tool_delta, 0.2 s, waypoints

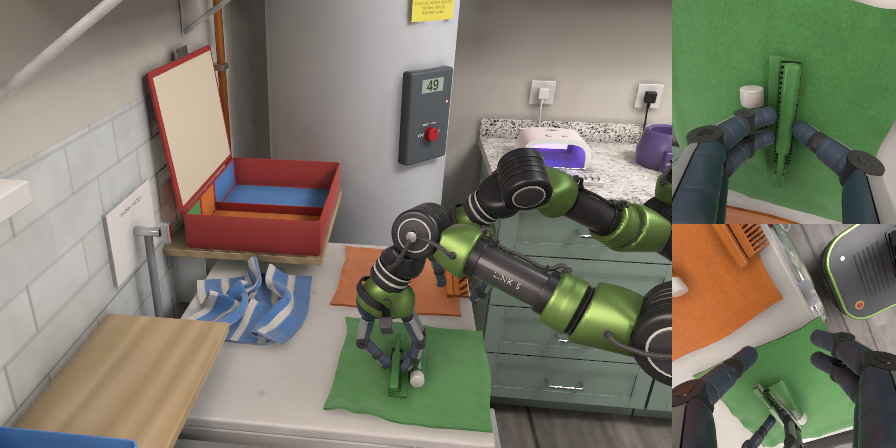R 225 538 901, -5 100 3, 84 6 -54, 49, tips 0 -33 145, 12 32 146, -12 32 147. L 102 597 767, 19 98 -3, -97 19 15, 15, tips 0 17 145, 12 -16 146, -12 -16 146. Base. Camera 628, 0 42 91, 100 -1 0

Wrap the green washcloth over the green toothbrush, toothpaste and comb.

Rt500500500i500499500m500499500 L500501500500500500508t500504500i500495500m500495500 B500500500
